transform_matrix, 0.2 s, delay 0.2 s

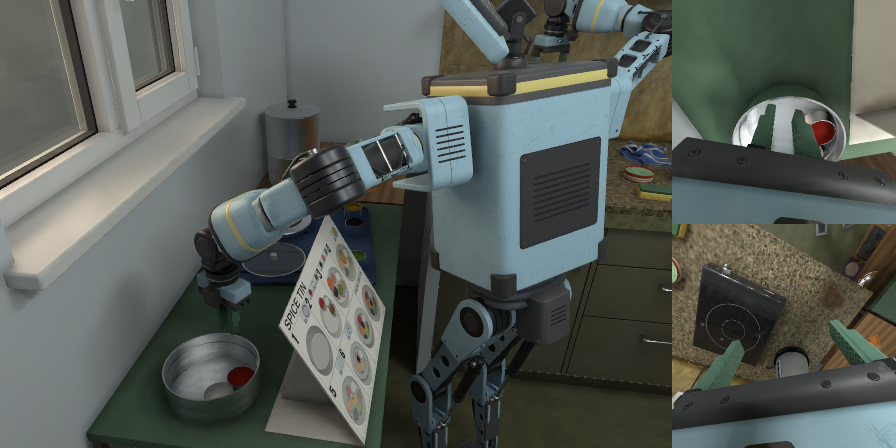R 354 -507 455, 0 0 -100, 0 100 0, 110. L 86 675 105, 0 0 -100, -91 -41 0, 22. Base. Camera -797 912 832, 77 -43 -48, -49 -87 0
right matrix: -1.000 0.003 0.001 0.354 0.003 1.000 0.000 -0.507 -0.001 0.000 -1.000 0.455; gripper: 0.110
left matrix: 0.415 -0.910 -0.004 0.086 -0.910 -0.415 -0.003 0.675 0.001 0.005 -1.000 0.105; gripper: 0.022
base: 0.000 0.000 0.000

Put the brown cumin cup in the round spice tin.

right matrix: -1.000 0.003 0.000 0.354 0.003 1.000 0.000 -0.507 0.000 0.000 -1.000 0.455
left matrix: 0.414 -0.910 -0.005 0.174 -0.910 -0.414 -0.003 0.622 0.001 0.006 -1.000 0.103
